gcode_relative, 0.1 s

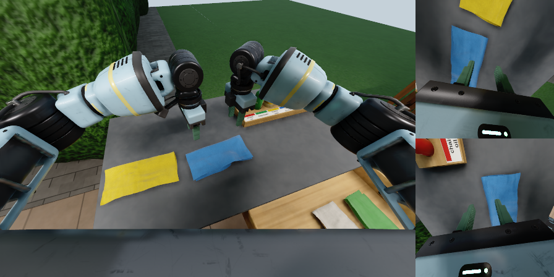R 576 -104 930, -1 -1 -100, -90 -43 1, 45. L 509 50 934, 0 -1 -100, 91 42 0, 46. Base. Head 0 52. Camera 192 1 1297, 61 0 -79, 0 -100 0

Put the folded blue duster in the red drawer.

M100 (base) 0.1 0.4 0.2
